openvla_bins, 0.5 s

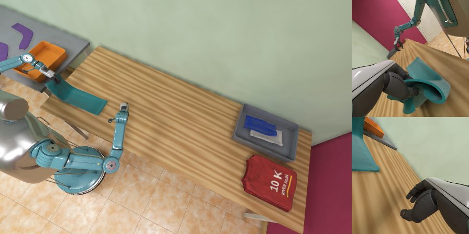R -370 -40 1296, -9 27 96, -5 -96 27, 31, tips 15 24 124, 21 70 126, 4 70 125. L -905 -265 1340, 8 50 86, -92 -30 26, 1, tips 15 -34 125, 22 -50 126, 6 -51 125. Base. Camera 1296, 8 -44 -90

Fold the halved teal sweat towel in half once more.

128 128 128 128 128 128 82 128 128 128 128 128 128 128 128 128 175 137 105 141 101 143 0 128 128 128 128 128 128 128 128 128 128 128 128
